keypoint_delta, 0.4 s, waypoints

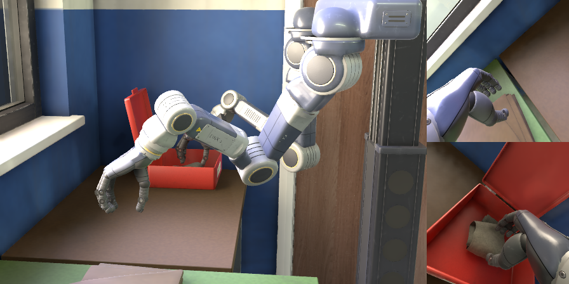R -66 496 1772, -10 100 1, -99 -10 10, 52, tips 15 13 124, 21 80 125, 4 80 125, -13 81 122, -27 83 109. L -182 410 1112, 0 100 0, 98 0 -19, 42, tips 15 -18 124, 21 -76 126, 4 -75 125, -12 -76 122, -28 -78 109. Base. Camera 1362, 0 24 97, 100 0 0

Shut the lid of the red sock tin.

R502361498438502506453472505t500500500i500500500m500500500r500500500l500500500 L500500500504500499496500500t500500500i500500500m500499500l500500500 B500500500
